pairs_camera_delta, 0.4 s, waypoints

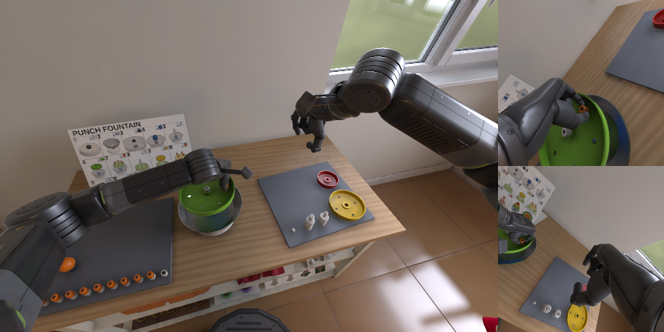R 139 -62 514, -1 69 72, -34 -68 65, 25, tips 16 19 106, 16 75 108, 6 44 75, -10 41 66, -21 39 59. L -79 63 677, 0 69 72, -14 72 -68, 4, tips 15 -33 124, 15 -61 126, 7 -45 63, -10 -43 56, -22 -42 51. Base. Head 0 46. Camera 1459, 0 -69 -72

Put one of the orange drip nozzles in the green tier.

R: position x=+0 y=+0 z=+0 rotation rx=+0.1 ry=+0.0 rz=+0.0 grip=+1 thumb thumb_x=+0 thumb_y=+0 thumb_z=+0 index index_x=+0 index_y=+1 index_z=+0 middle middle_x=+0 middle_y=+0 middle_z=+0 ring ring_x=+0 ring_y=+0 ring_z=+0 little little_x=+1 little_y=+0 little_z=-1 | L: position x=+0 y=+0 z=+1 rotation rx=+0.1 ry=+0.5 rz=+0.6 grip=-2 thumb thumb_x=+0 thumb_y=+1 thumb_z=+0 index index_x=+0 index_y=+1 index_z=+0 middle middle_x=+0 middle_y=+0 middle_z=+0 ring ring_x=+0 ring_y=+0 ring_z=+0 little little_x=+1 little_y=+1 little_z=+0 | base forward=+0 left=+0 turn_left=+0.0 | head pan=-0.1 tilt=-0.3
